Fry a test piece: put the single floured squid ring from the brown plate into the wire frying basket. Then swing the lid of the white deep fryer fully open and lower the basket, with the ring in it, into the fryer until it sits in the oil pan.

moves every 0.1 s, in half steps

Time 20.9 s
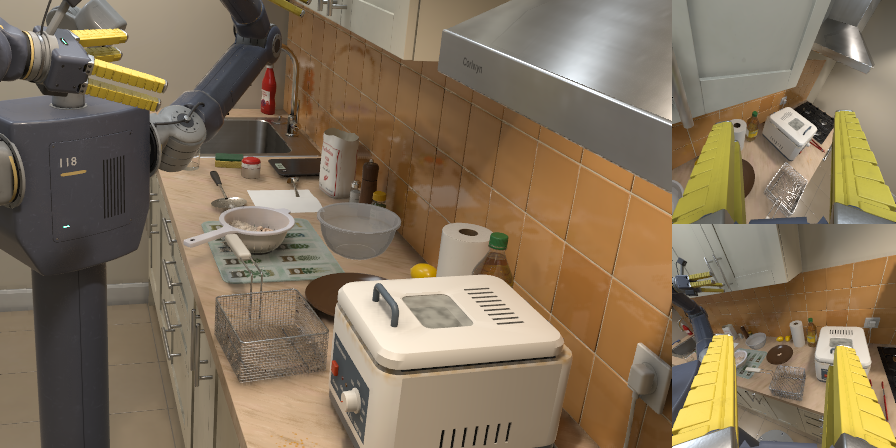C521 R436556557574517564558532425110e367625493 L482541690578522441452460422110e460582788

L500500500500500500460
L497512509502500502460
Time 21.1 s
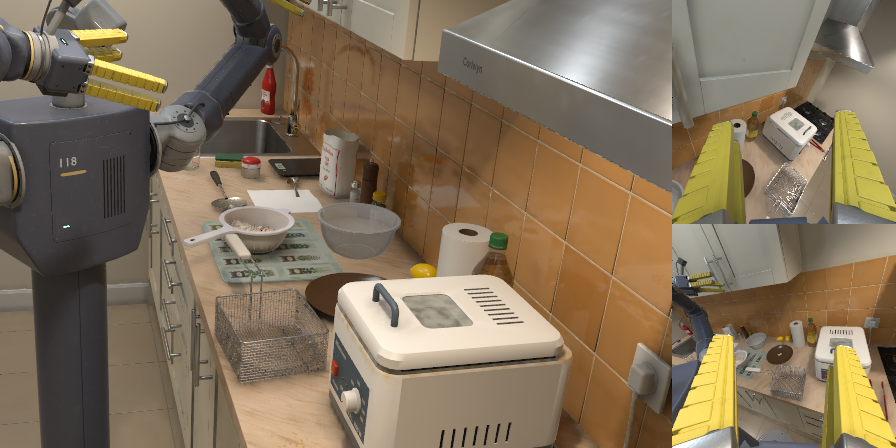C521 R436556557574517564558532425110e367625493 L482541690578522441452460422110e460582788

L493530521505498505460
L488552536508498511500
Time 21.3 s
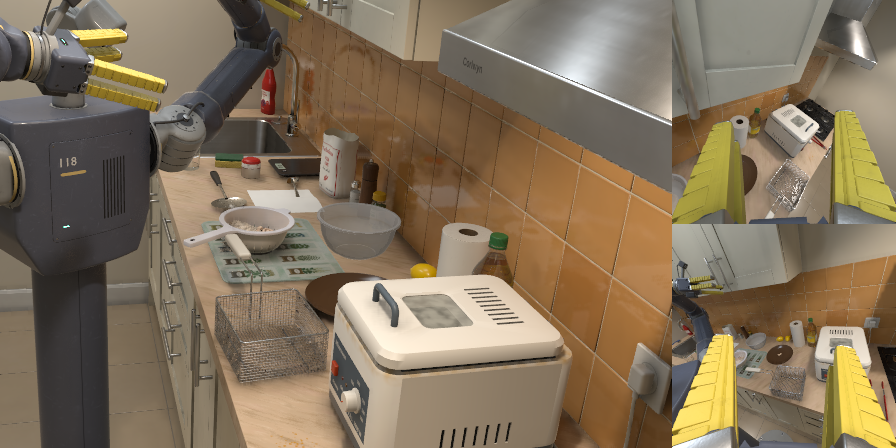C521 R436556557574517564558532425110e367625493 L481545693577525442453461421108e460584789

L482572552510496515500
L479584560515496518460
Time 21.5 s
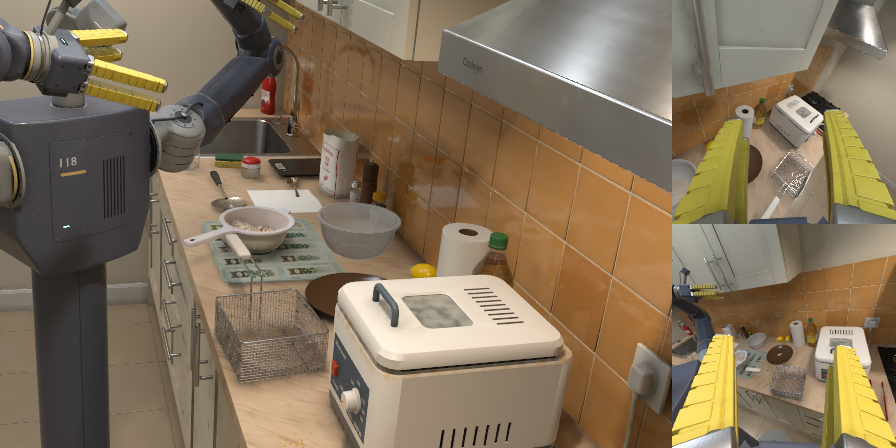C521 R436556557574517564558532425110e367625493 L479554699576531444456461419086e461591790

L476588565515494520460
L476590565515494520460
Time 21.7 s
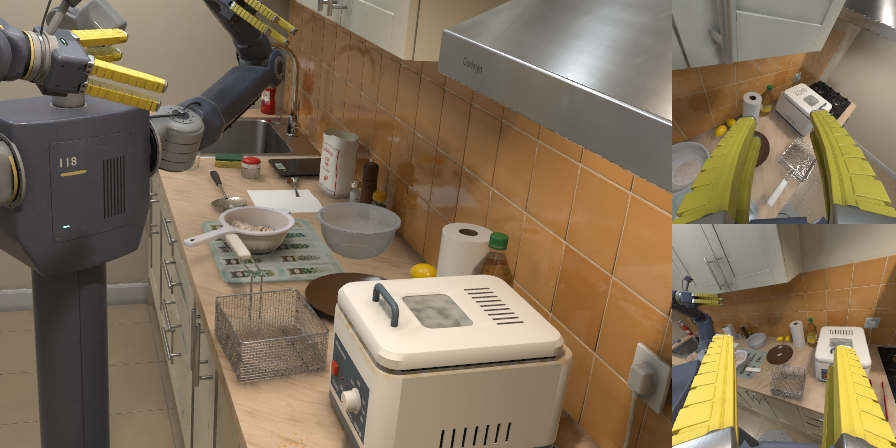C521 R436556557574517565558532425110e367625493 L477563706575539446460463416059e462598792

L476590567517494519472e502564512
L478590564517494519500
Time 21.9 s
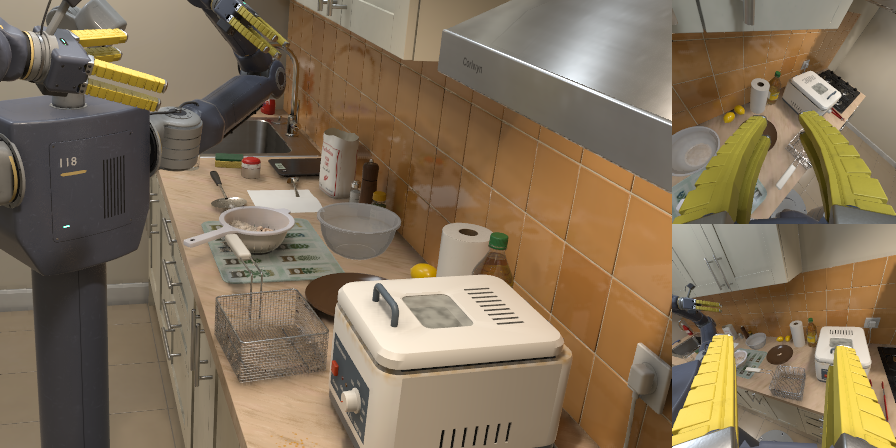C521 R436556557574517564558532425110e367625493 L474573713573547450463465414039e463605793

L479586558515494520500e487562510
L482584554515494518500e474566514
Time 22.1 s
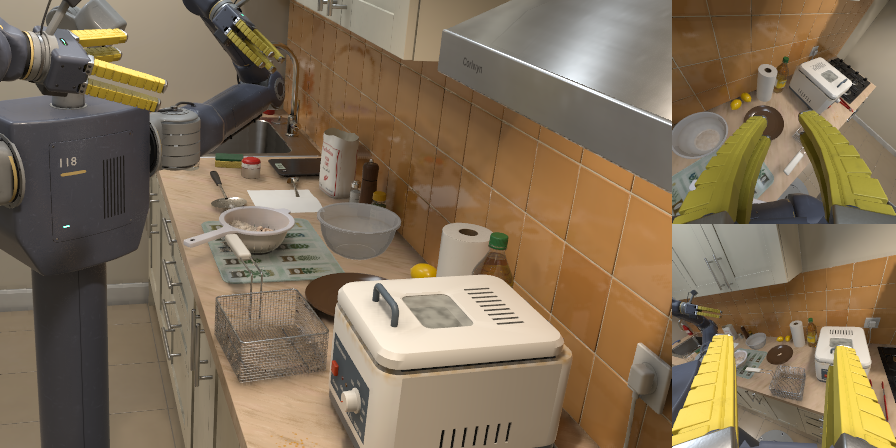C521 R436556557574517564558532425110e367625493 L472582719570553453466467412039e463613794

L490590548517494518500e437576522
L497596543517496519500e393586529
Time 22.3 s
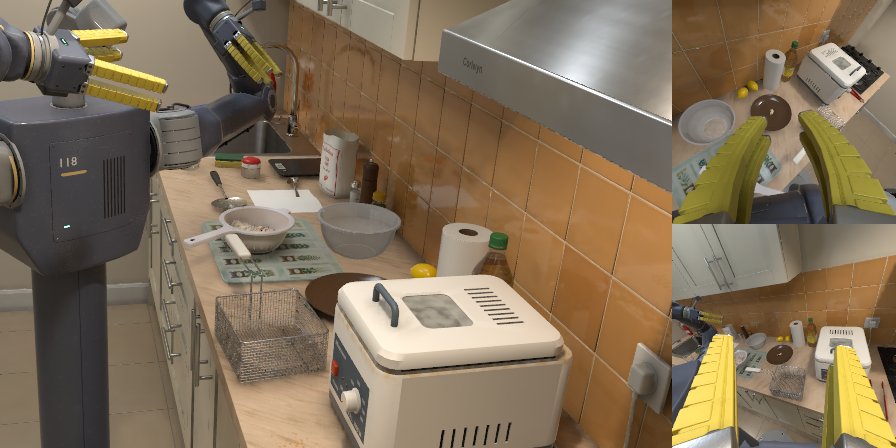C521 R436556557574517565558532425110e367625493 L471592723568560457470470410039e458621796

L503600534518498521500e377584526
L514602522516502524500e403576512
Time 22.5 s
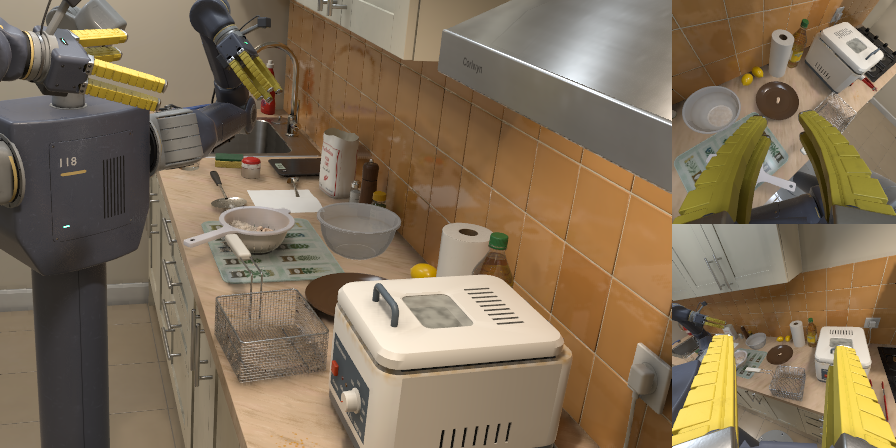C521 R436556557574517564558532425110e367625493 L472603727562568461472473408039e446631798

L521598507509510529500
L527588494503516532500
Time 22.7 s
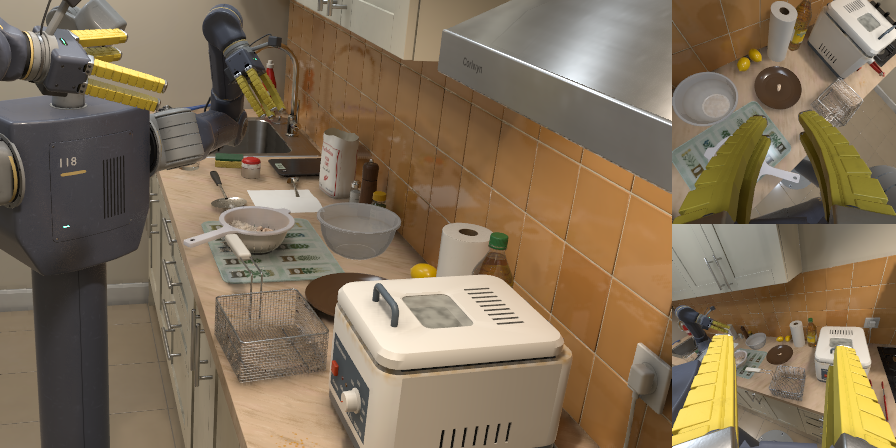C521 R436556557575517564558532425110e367625493 L475613727552575459470472409039e440639798

L536584482501518534500
L544584471501518534500
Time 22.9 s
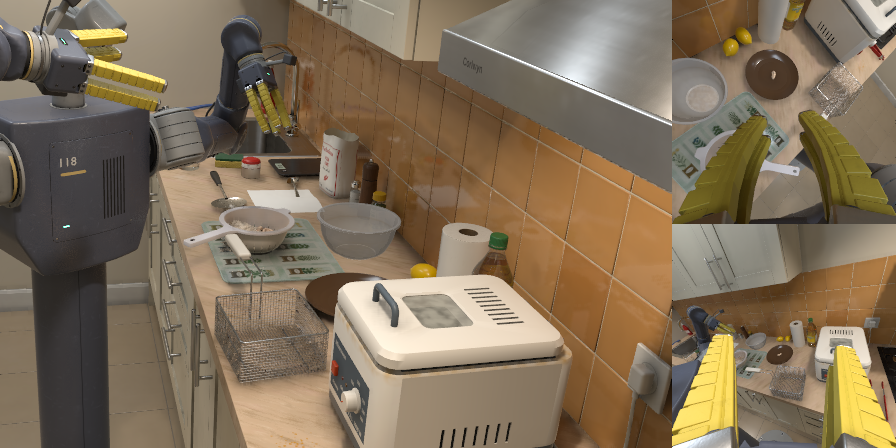C521 R436556557575517564558532425110e367625493 L479622724539581456467468411039e440644797

L552582461503516532500e535518490
L557582454506512527500e549506490
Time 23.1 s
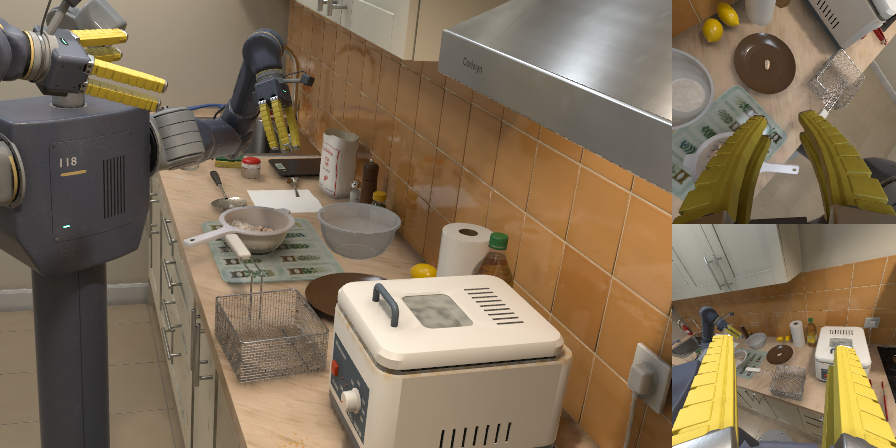C521 R436556557575517564558532425110e367625493 L485631720526585455466465413039e443646796

L561580450510508523500e553490491
L560578448513506520500e557478491
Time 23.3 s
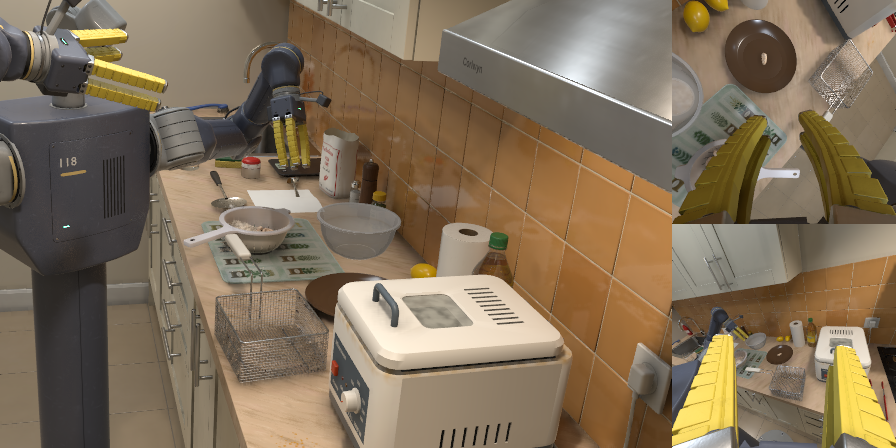C521 R436556557575517564558532425110e367625493 L491640714517589458466466413039e449646795

L563578449517502516500e567470489
L563578449520500509500e572464484
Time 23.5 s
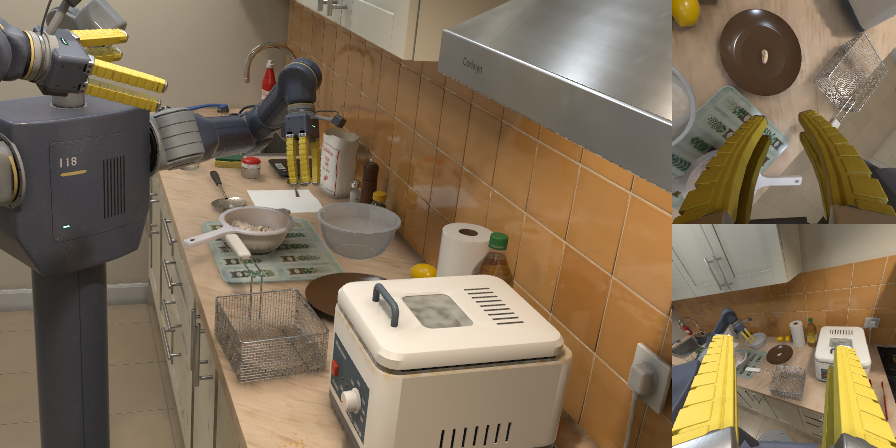C521 R436556557575517564558532425110e367625493 L498648709512593464467469411039e456643794

L563578451521498503500e576462480
L563580451522496498500e581458475
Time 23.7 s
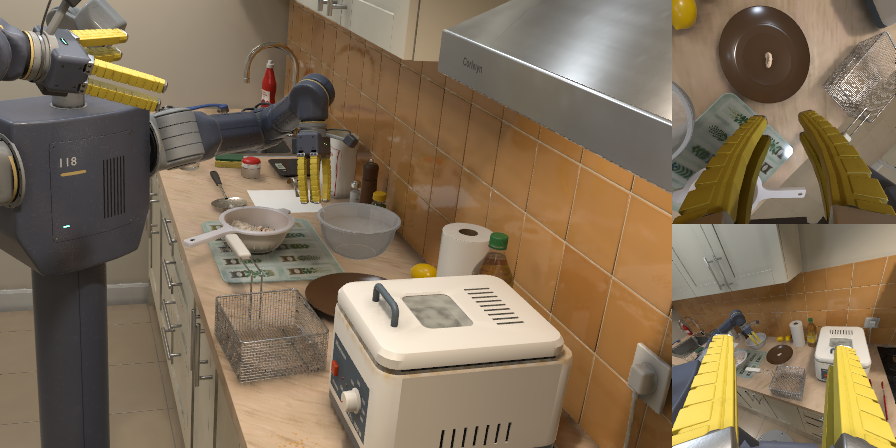C521 R436556557575517564558532425110e367625493 L505657703511595472467476408039e464639792

L565580453523494492500e580460471
L568580455520494485500e576462468
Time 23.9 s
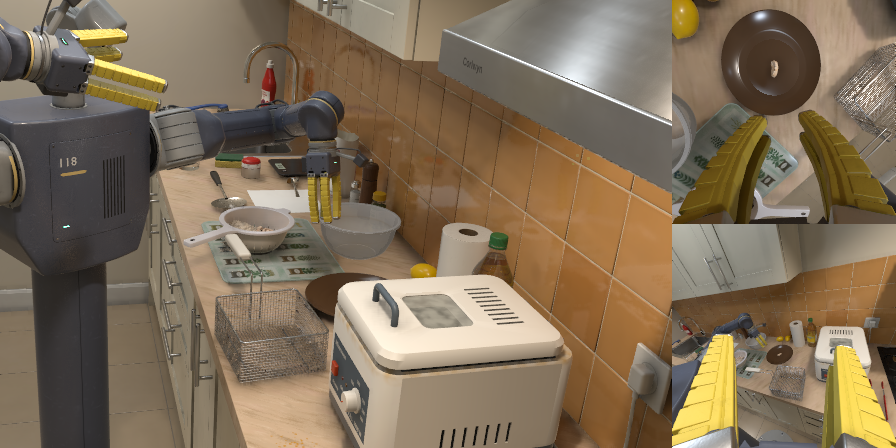C521 R436556557575517564558532425110e367624493 L512665698514597480469485406039e473634789

L568580459517494477500e566470467
L567580465514496475500e559474466
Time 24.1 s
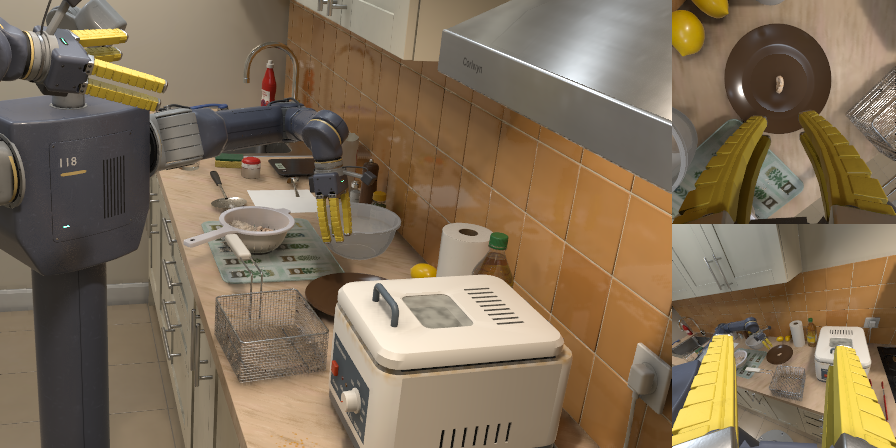C521 R436556557575517564558532425110e367624493 L519674694522597486469493405039e481631785

L564576471511498482500e553478467
L557570477506498489500
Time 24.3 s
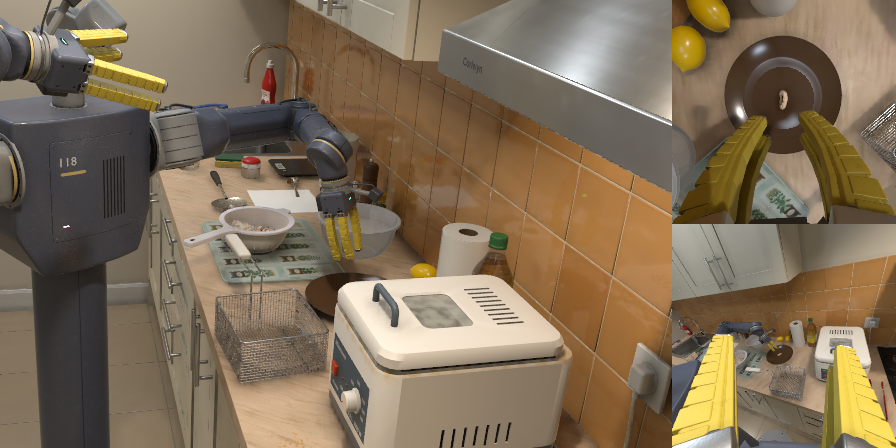C521 R436556557575517564558532425110e367624493 L525682691527596490469499405039e487628781

L544554483
L529534489502500498500
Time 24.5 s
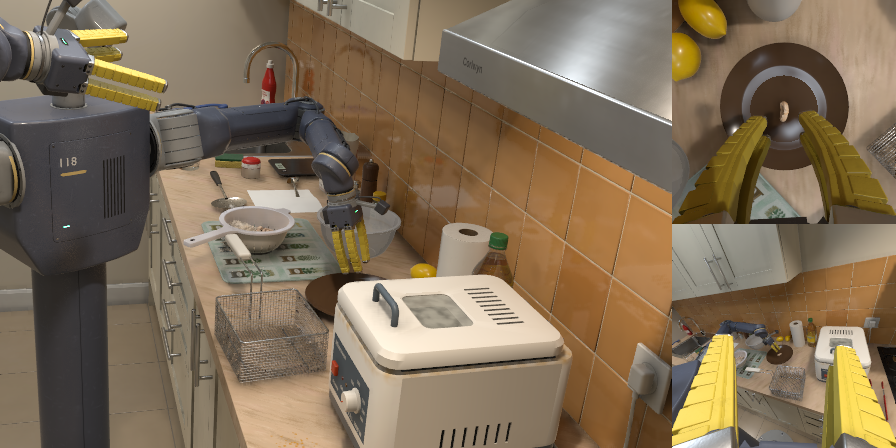C521 R436556557575517564558532425110e367625493 L529687689528596491470500405039e491627778

L515516495
hold
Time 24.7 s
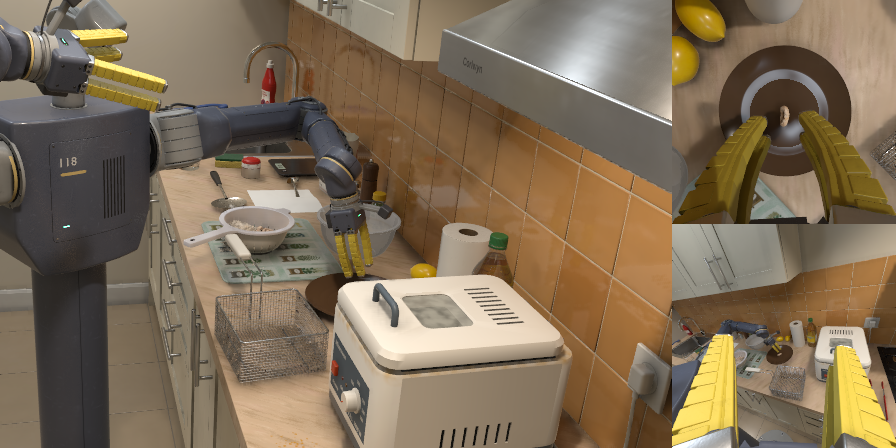C521 R436556557575517564558532425110e367625493 L531688689528596491470500405039e493626777

hold
hold
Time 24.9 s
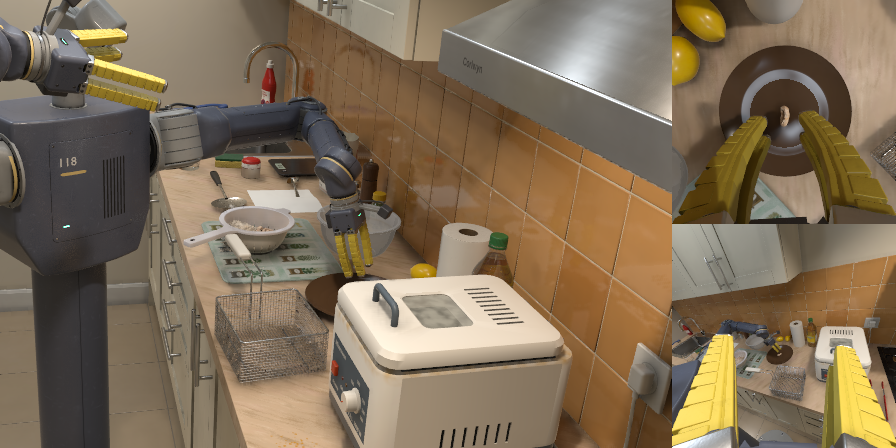C521 R436556557574517564558532425110e367625493 L531688689528596491470500405039e492626777

L504518501
L510538500
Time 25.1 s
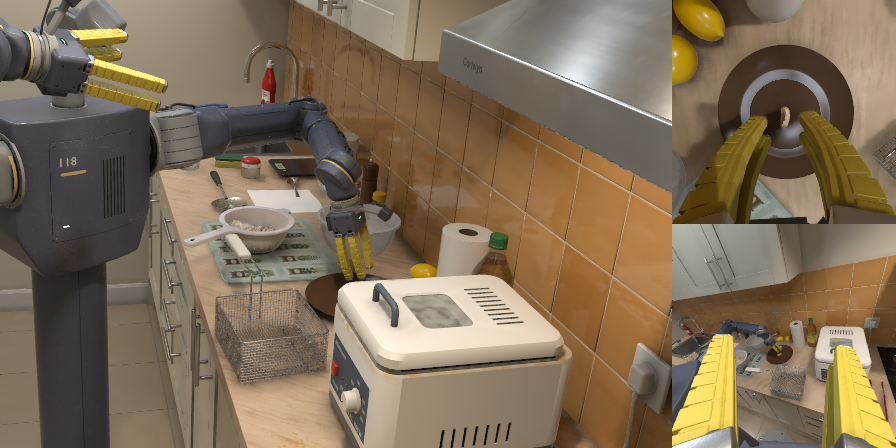C521 R436556557574517564558532425110e367625493 L531691689528596491470500405039e492626777

L514554498500498500500
L516558497
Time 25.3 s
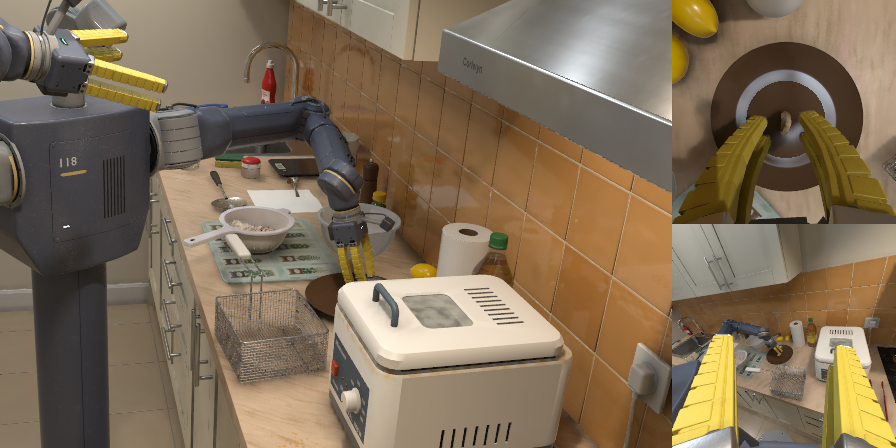C521 R436556557575517564558532425110e367625493 L533697689528596492471500404039e494626776

L514552498
L512542498
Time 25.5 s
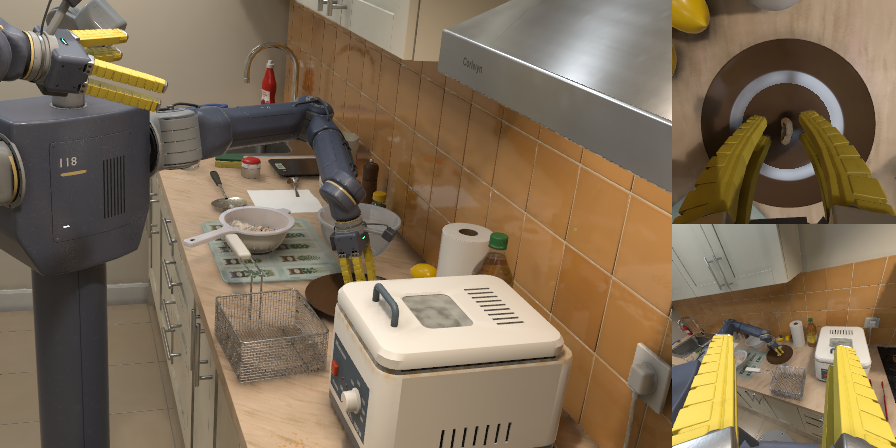C521 R436556557575517564558532425110e367625493 L534703688528596492471501404039e496625775

L510532496
L508526497
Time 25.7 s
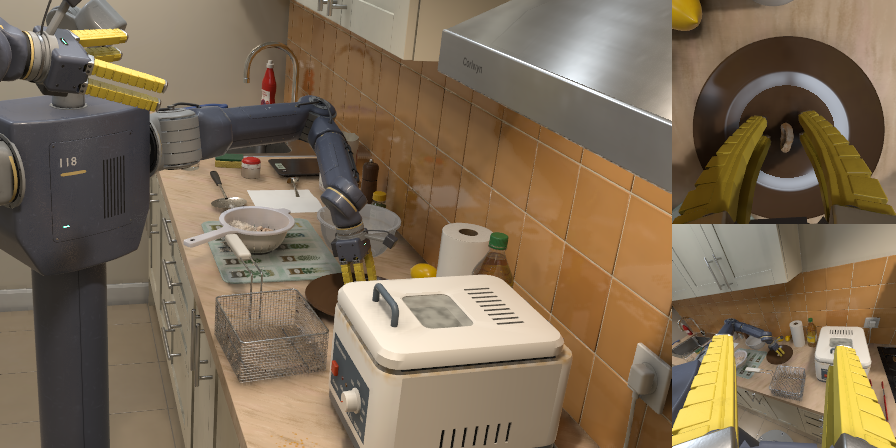C521 R436556557575517564558532425110e367625493 L535706688528596492471500404039e497625773

L504516499
hold
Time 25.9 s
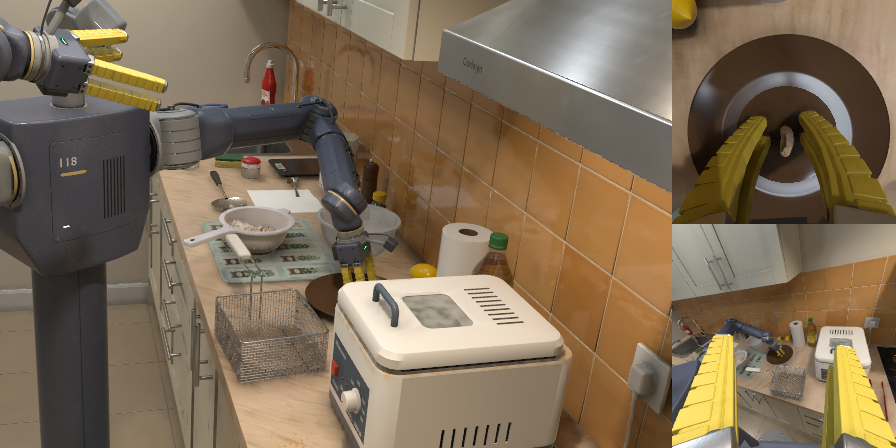C521 R436556557575517564558532425110e367625493 L536707688528596492470500404039e498625773

hold
L500500500500500500470
hold
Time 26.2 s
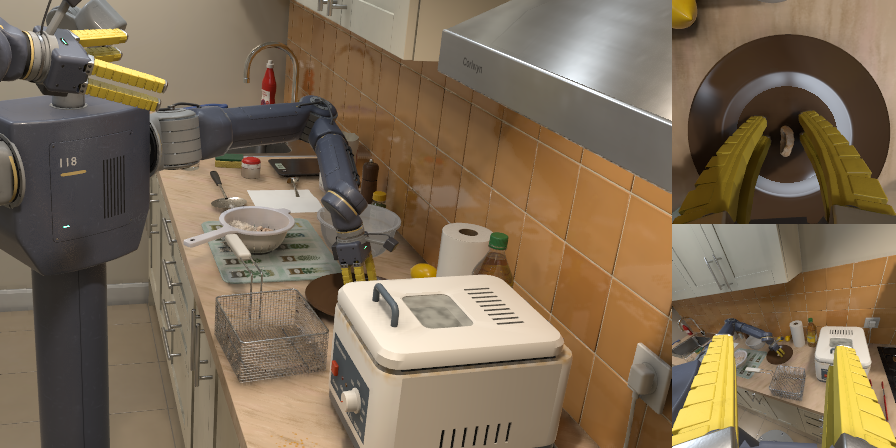C521 R436556557575517564558532425110e367625493 L536707688528596492471500404039e498625773

hold
hold
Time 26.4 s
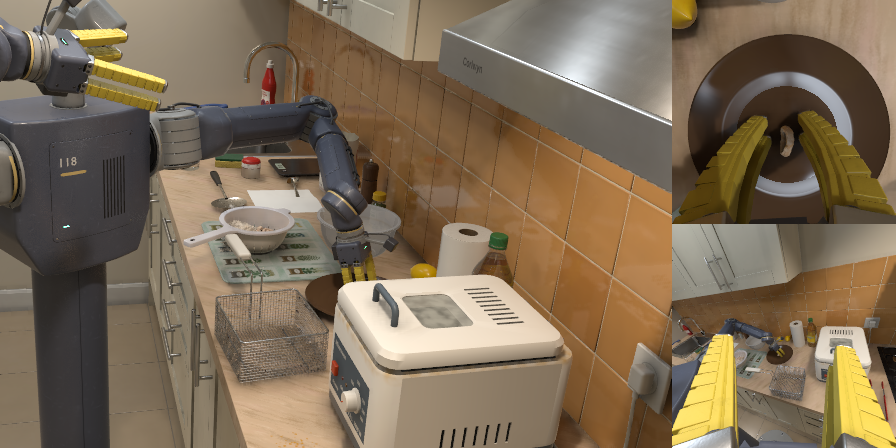C521 R436556557574517564558532425110e367625493 L536707688528596492471500404032e498625773

hold
hold
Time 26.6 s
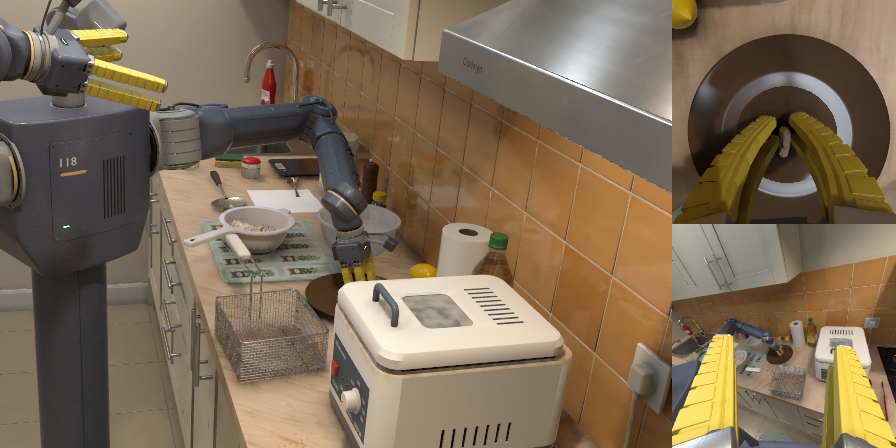C521 R436556557574517564558532425110e367625493 L536707688528596492471500404010e498625773

hold
hold
L500496500
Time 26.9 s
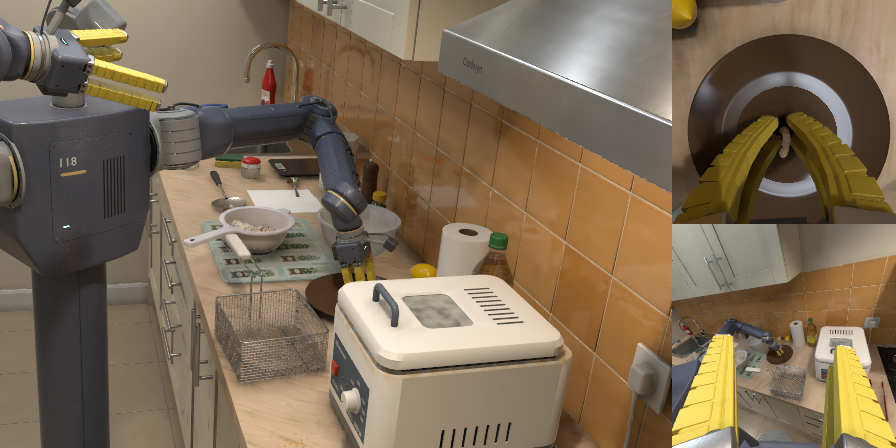C521 R436556557574517564558532425110e367625493 L536707688528596492470500404010e498625773

L500478500500504500500
L500456498500508500500
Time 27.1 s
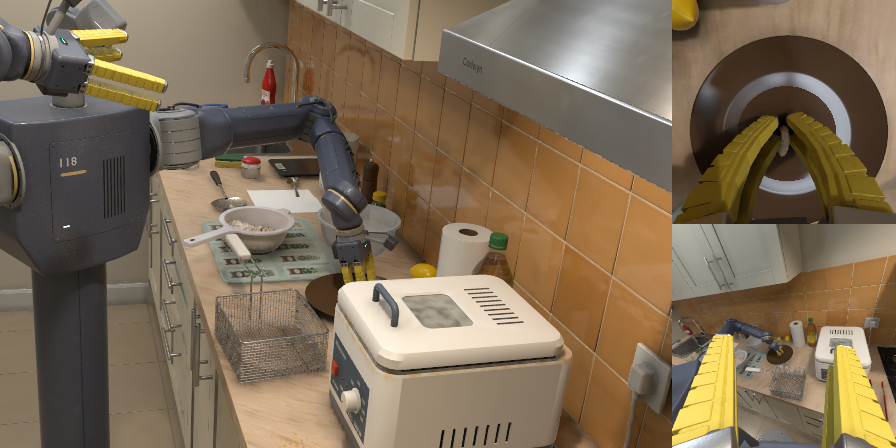C521 R436556557574517564558532425110e367625493 L536705688528596491469500405010e497625773

L494434491500514500500
L489418482500522500500
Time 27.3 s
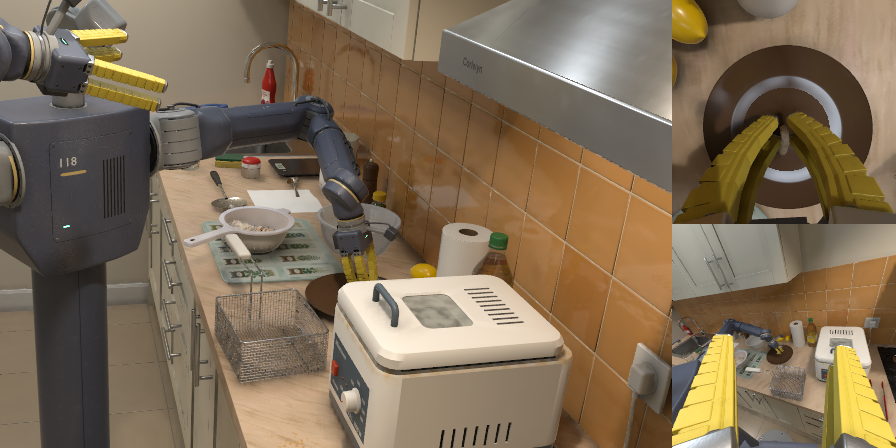C521 R436556557574517564558532425110e367625493 L535698687528595490465500406010e496625775

L478418465500530502500
L468426451500534502500
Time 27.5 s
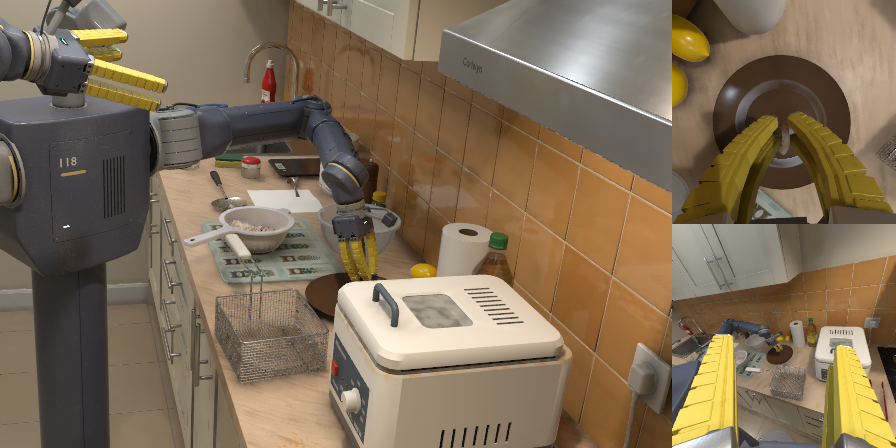C521 R436556557574517564558532425110e367625493 L533689684526596487455500411010e496624775

L459440436500536500500
L454450430500536500500
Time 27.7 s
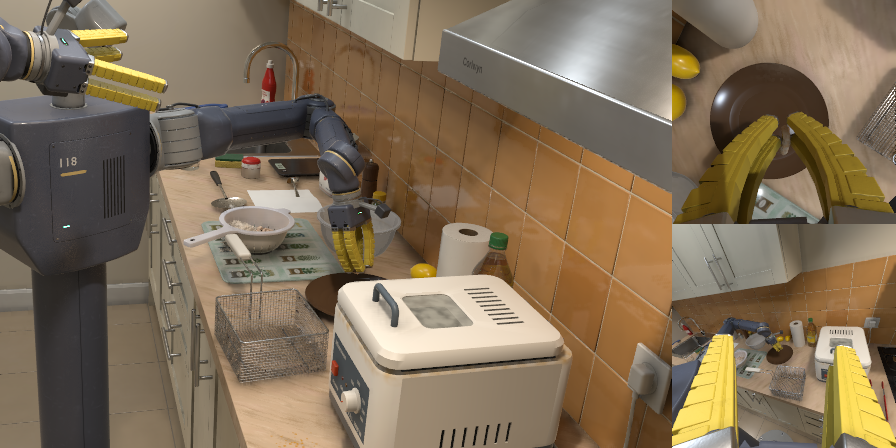C521 R436556557574517564558532425110e367625493 L529682677524596483443500418010e499622772

L457460434500532500500
L464466441500528502500
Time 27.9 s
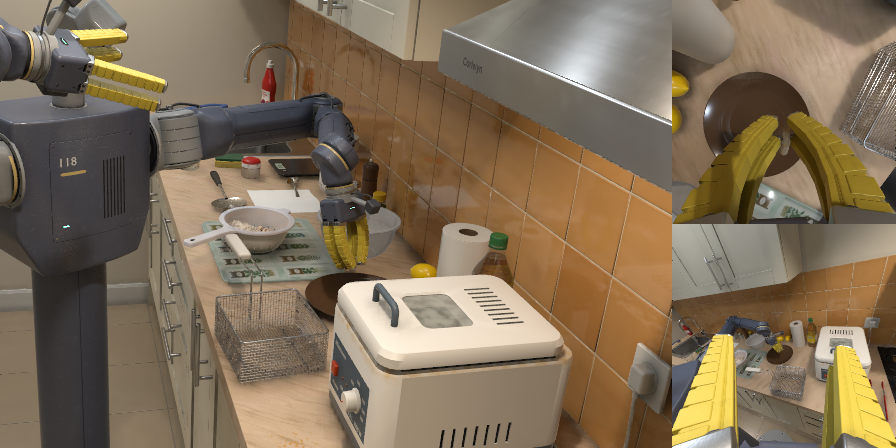C521 R436556557574517564558532425110e367625493 L524678670522596481434501425010e504620767

L473476456500522502500
L481484473500516500500
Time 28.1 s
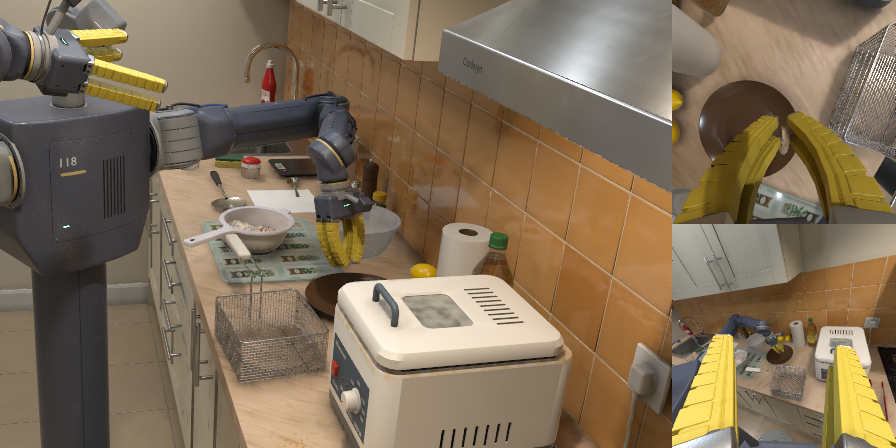C521 R436556557574517564558532425110e367625493 L521675665520596479427500431010e508619763

L490492487
hold
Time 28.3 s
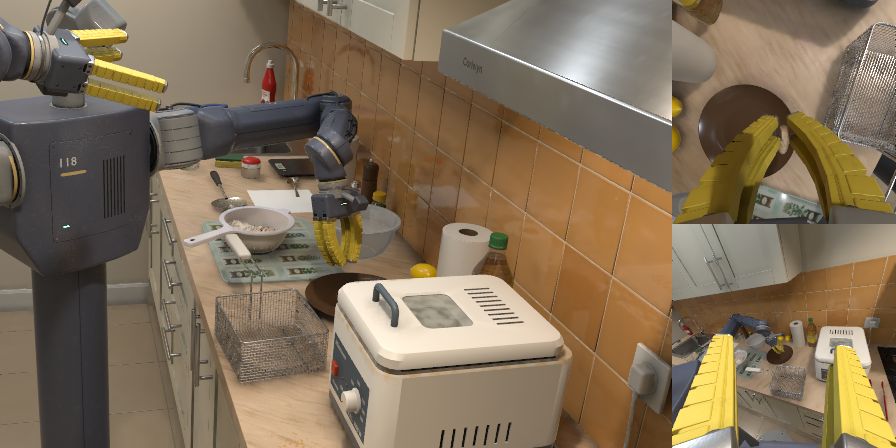C521 R436556557574517564558532425110e367625493 L519673663520596479425501434010e509618762

hold
hold
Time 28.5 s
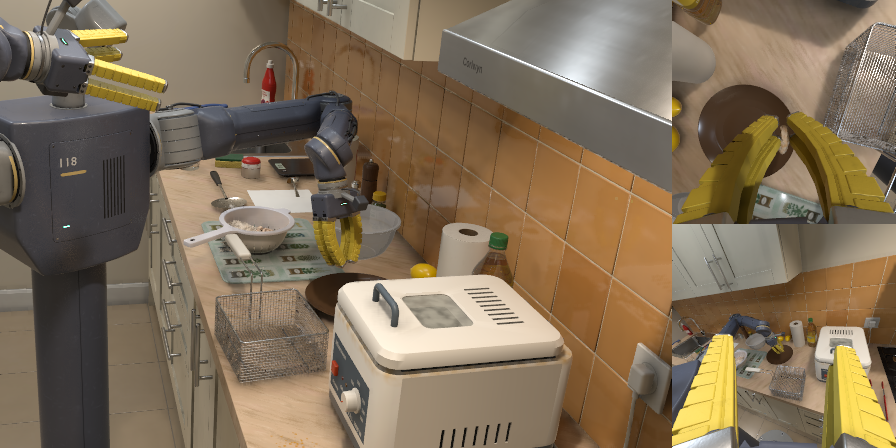C521 R436556557574517564558532425110e367625493 L519674663520596478425501434010e509618762

hold
hold
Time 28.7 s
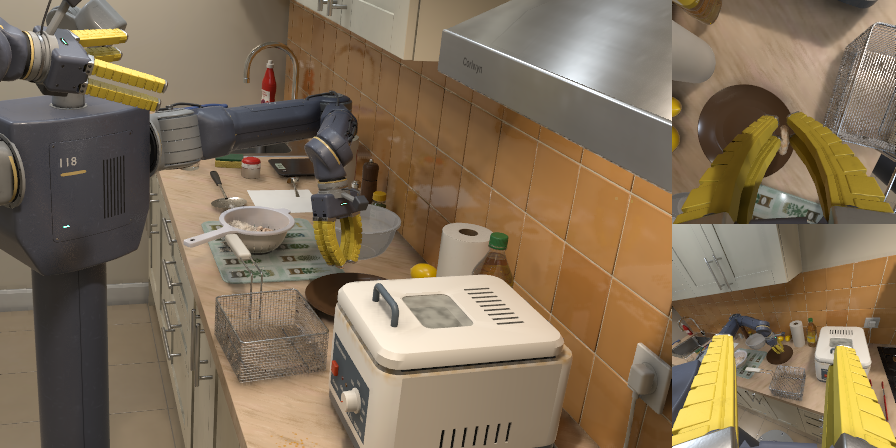C521 R436556557574517564558532425110e367625493 L519674663520596478425501434010e508618762

hold
hold
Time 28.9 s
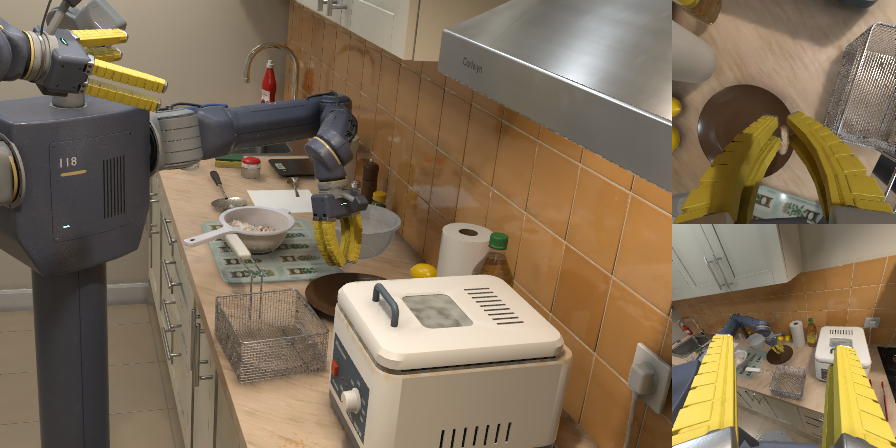C521 R436556557574517564558532425110e367625493 L519674663520596478425501434010e508618762

hold
L491500481500508502500
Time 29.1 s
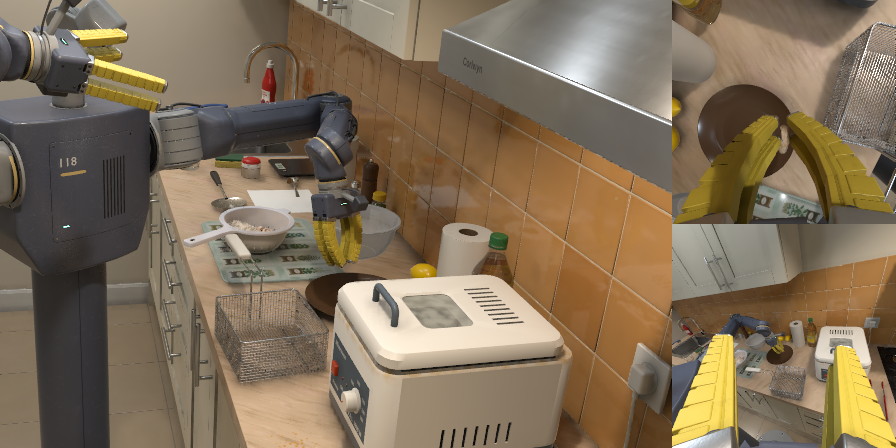C521 R436556557574517564558532425110e367625493 L519674663520596478425501434010e508618762

L478498461500516502500e527480467
L466498441500526500500
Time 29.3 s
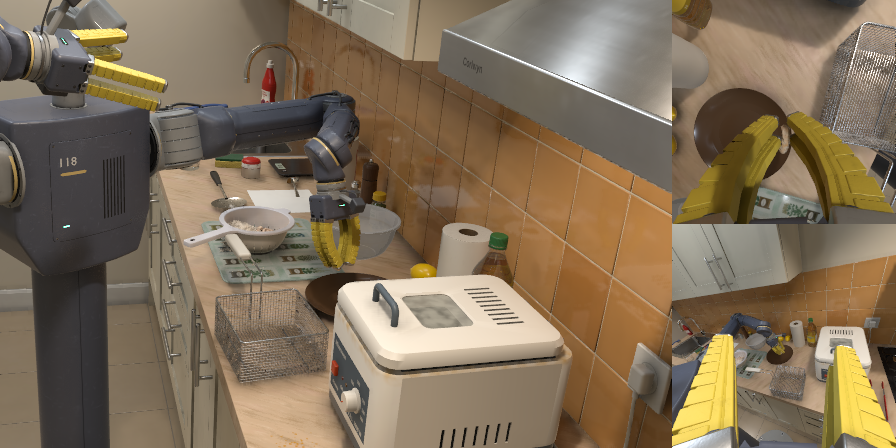C521 R436556557575517564558532425110e367625493 L517674659517596478421500438010e511616759

L458496428500532498500
L450498419500536500500
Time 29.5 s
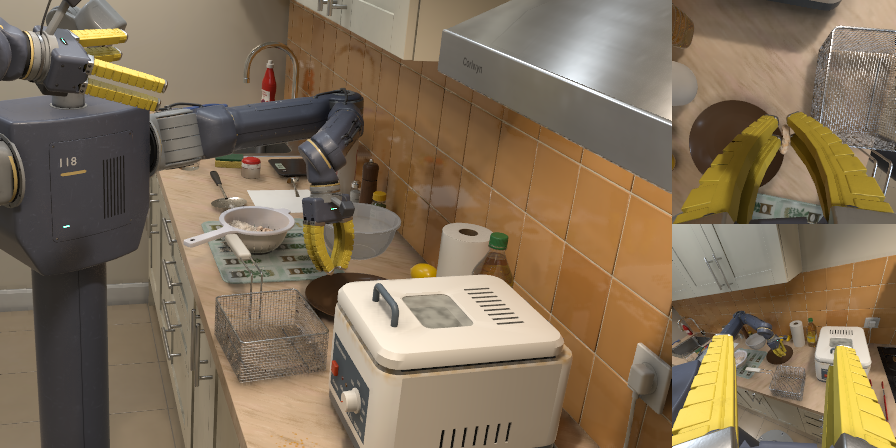C521 R436556557575517564558532425110e367625493 L513673652516596476415501448010e517613751

L450496415500536500500
L448496415498538502500e547470403
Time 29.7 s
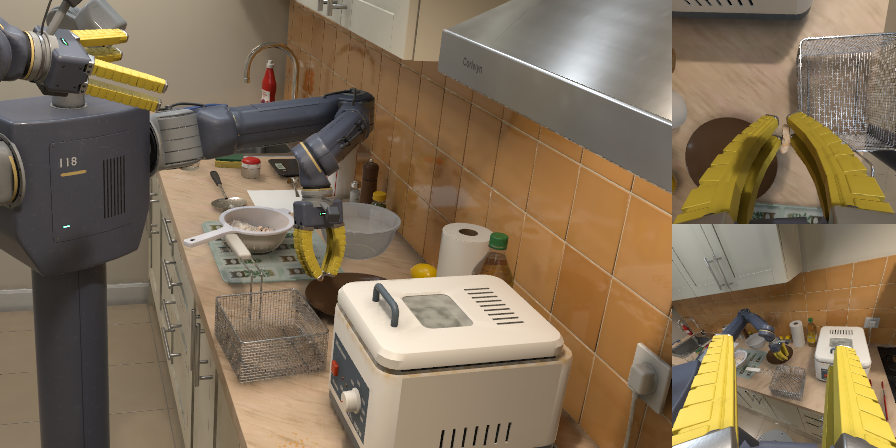C521 R436556557574517564558532425110e367624493 L507673642512596474408501460010e523611741

L448498413498538502500
L449506413498536500500
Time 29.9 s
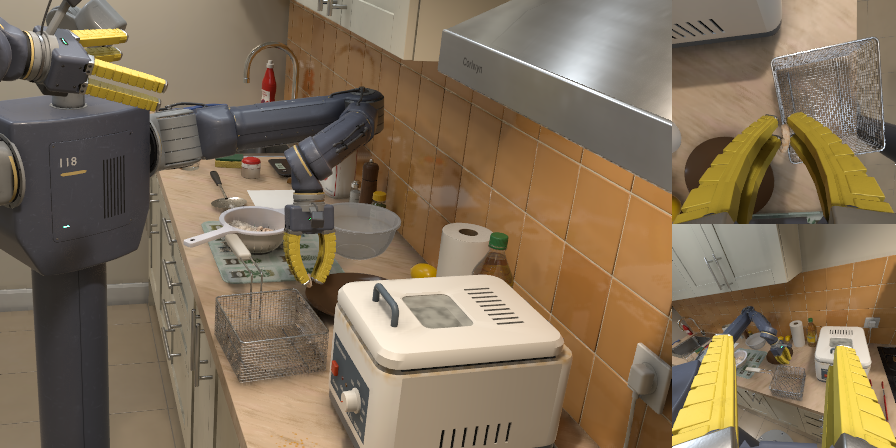C521 R436556557574517564558532425110e367624493 L501673633508596473404500473010e527607730

L450522417498536500500
L457552436500528502500
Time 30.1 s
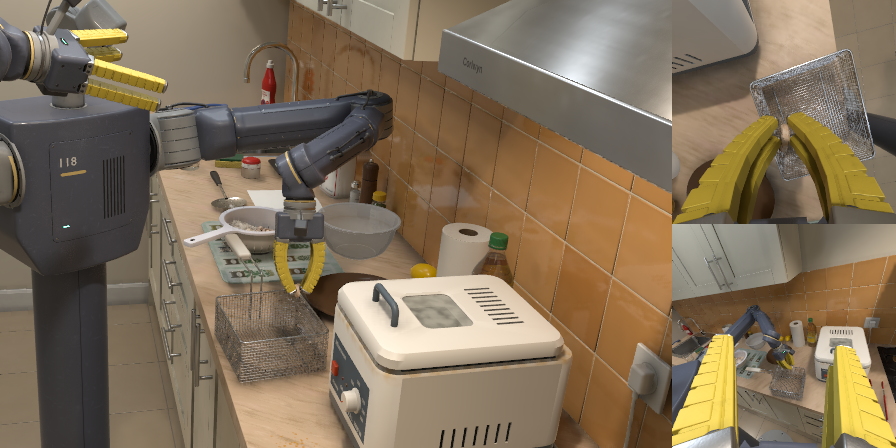C521 R436556557574517564558532425110e367624493 L496675624504596472401501487010e531607717

L466580455500518500500
L478598475498510500500e512550451
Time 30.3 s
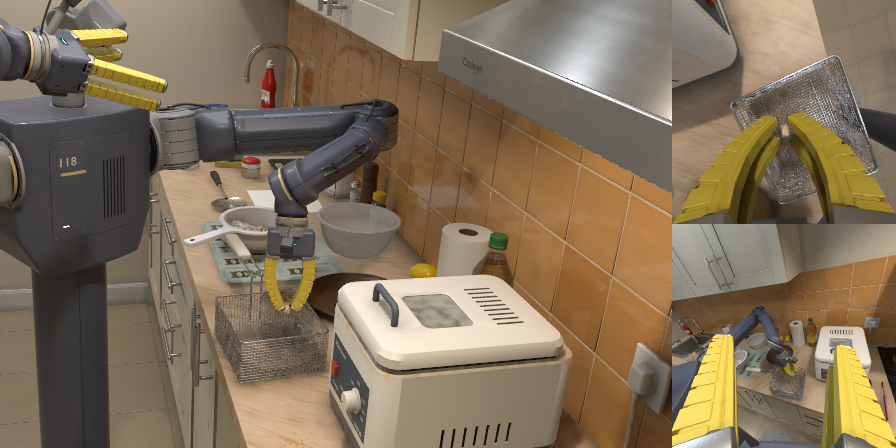C521 R436556557575517564558532425110e367624493 L492683618502596472400500494010e533611708

R502502500500500500460 L486600490
R512508502503504506460 L492584499
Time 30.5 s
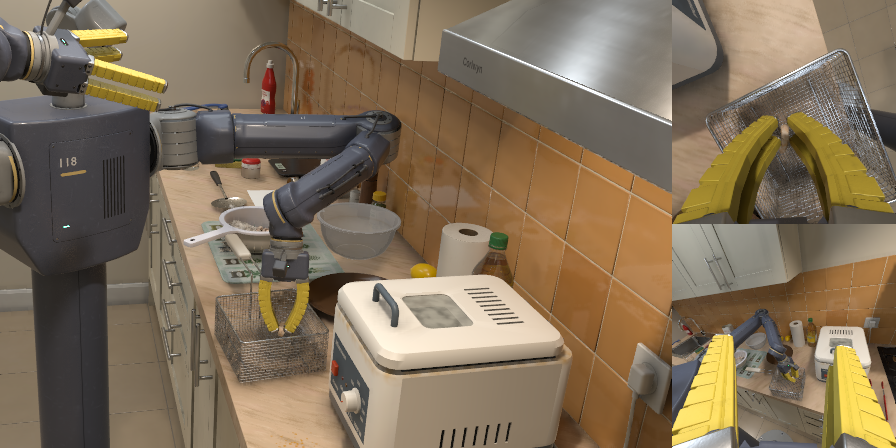C521 R436556557575517564558532425110e367625493 L490694617501596472400500496010e534616705

R529518501504510512460 L496566501
R545530501507516517500 L498548500
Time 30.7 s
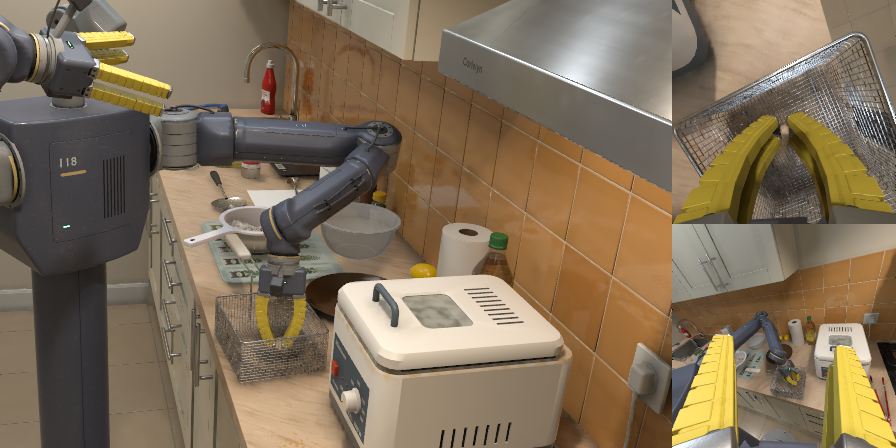C521 R439558557576519562554535423110e367624493 L489701617501596471400500496010e534622703

R555538501508522523500 L500534500500500500522
R561544502508524527460 L500518500
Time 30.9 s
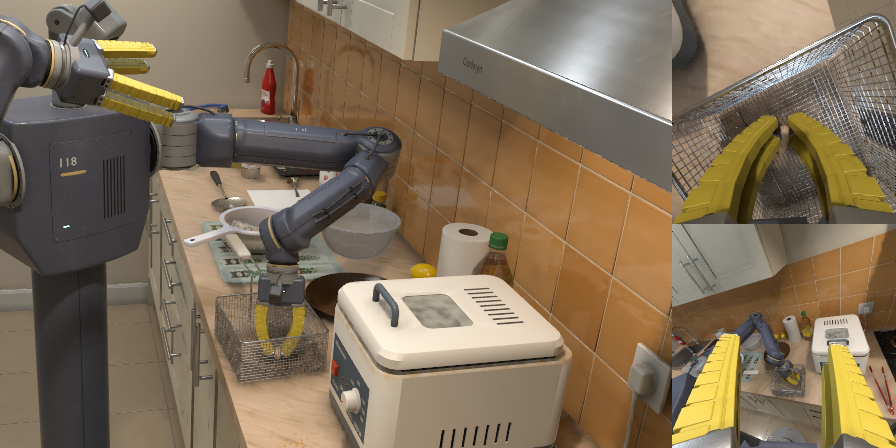C521 R445562557579524557545542421094e368623493 L489705617501596472400500496010e534624703

R565544502510526527460
R565544502510526527460
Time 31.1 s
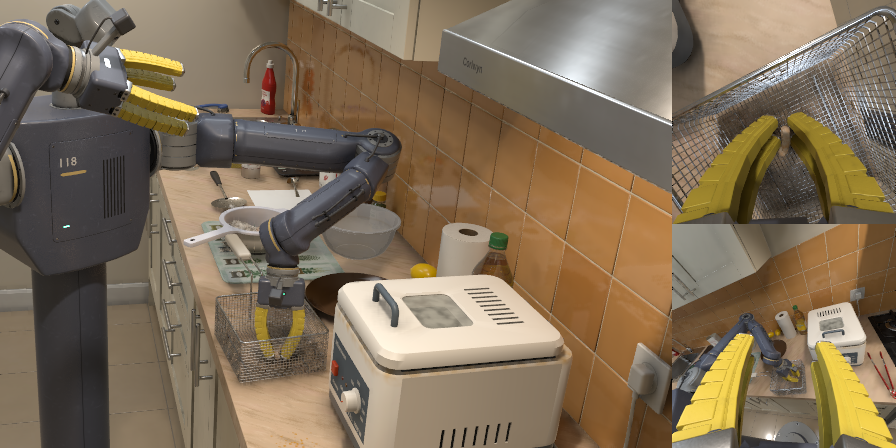C521 R452567557581530551533549419067e370621493 L489706617501596472400500496011e534625703

R565546502510526527466
R565546502508526527500
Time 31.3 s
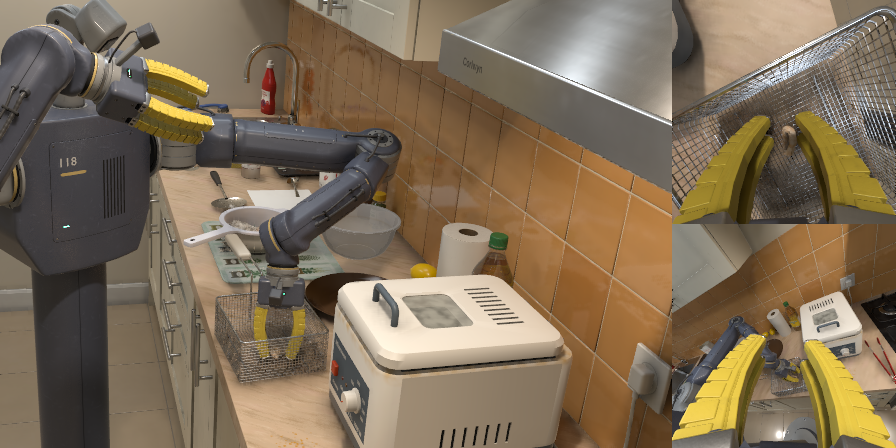C521 R459572557582536544520555419040e373619494 L489706617501596472400500496033e534625703

R565546502509526529500 L500496500
R565544502511524529500 L500480500498498500500
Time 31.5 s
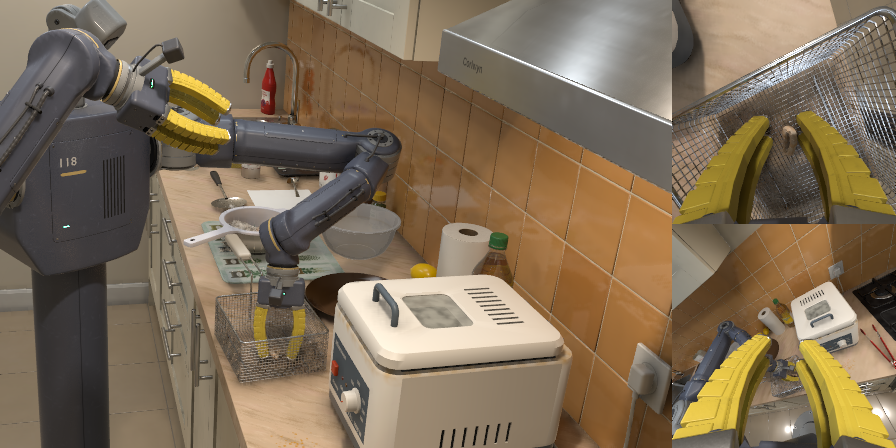C521 R466577558581544538506559419034e377616495 L489706617501596472400500496033e534625703

R565546502510524527500 L500460500496498499500
R565544502508526527500 L502436500493496497500e499462516
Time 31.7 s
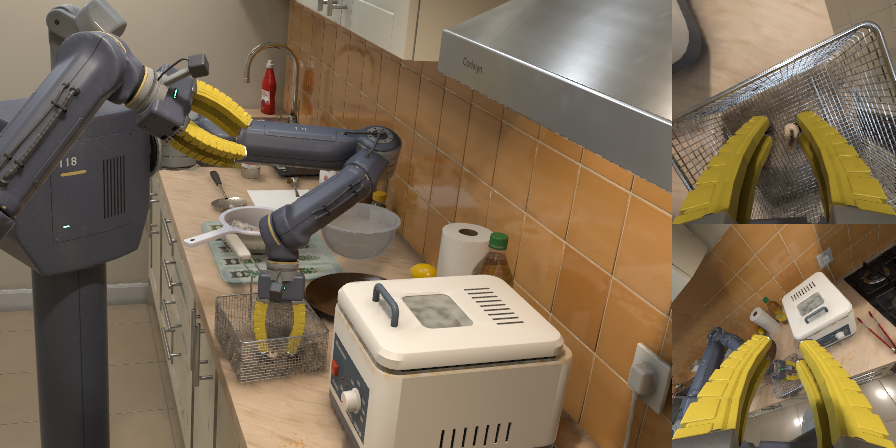C521 R473582558580551533493562422034e382613497 L489701617502595470400500495033e534623704

R565544504508526527500 L506418497491494497467e496452523
R565546504508526527500 L509408491488492498500e495454531
